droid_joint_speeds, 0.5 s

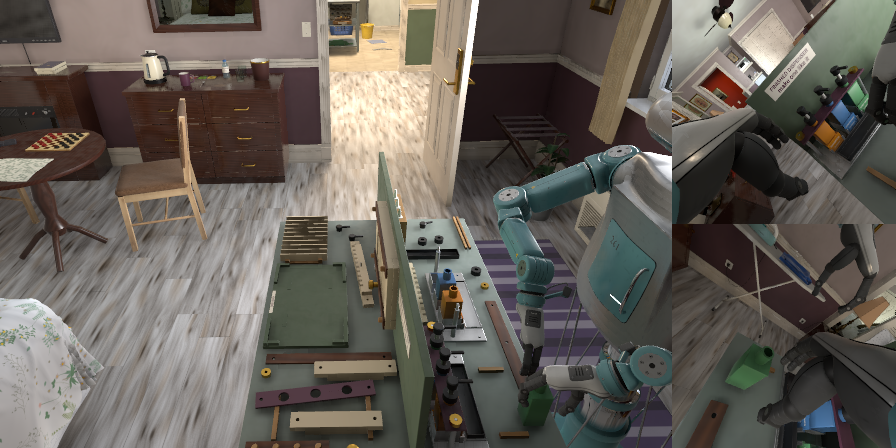R joints 68 7 -91 96 53 -54 19, 361 131 148, 0 0 -100, 29 96 0, 71, tips 15 4 125, 21 90 126, 4 90 126. L joints 66 90 -82 133 40 -37 51, 411 326 238, 20 -5 -98, -95 25 -21, 60, tips 15 -9 125, 21 -84 125, 4 -85 125. Torso joints 421. Base. Camera 818 914 1050, 1 -84 -54, -100 0 -2

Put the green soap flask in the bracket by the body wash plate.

[0.00, -0.32, -0.05, -0.38, 0.35, 0.11, -0.56, 0.26, 0.000, 0.000, 0.000, 0.000, 0.000, 0.000, 0.000, 0.000, 0.000, 0.00, 0.00, 0.00, 0.00, 0.00, 0.00, 0.00, 0.37, 0.000, 0.000, 0.000, 0.000, 0.000, 0.000, 0.000, 0.000, 0.000, 0.000, 0.000, 0.000, 0.000]
